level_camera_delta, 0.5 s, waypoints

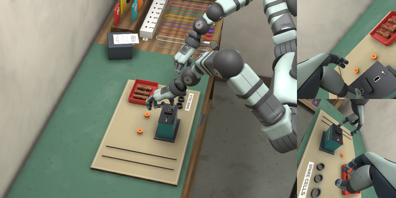R 164 1238 1557, 1 100 0, -75 0 -66, 13, tips 12 22 104, 13 57 106, 6 37 62, -8 34 55. L 73 1252 1364, -1 100 1, 99 1 -13, 72, tips 13 3 105, 20 -82 105, 5 -81 105, -8 -34 55. Base. Camera 2236, 1 66 75, 100 -2 0

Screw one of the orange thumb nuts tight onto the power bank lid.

R499501501500500500499t500500500i500500500m500499500r500500500 L423545487498473500499t500500500i500500500m500500500r500499499 B500500500
